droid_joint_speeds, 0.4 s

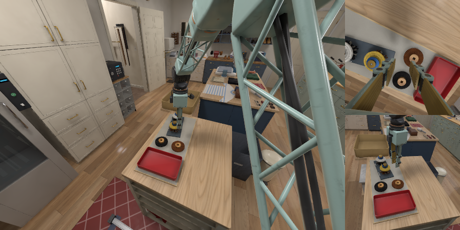R joints -35 33 100 0 48 105, 655 430 195, -1 -1 -100, -94 -35 2, 44. Torso joints 154. Camera 61 243 719, 75 30 -59, 37 -93 0

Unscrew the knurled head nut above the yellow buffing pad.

[0.00, 0.23, -0.37, 0.02, 0.14, 1.36, 0.75, 0.000]
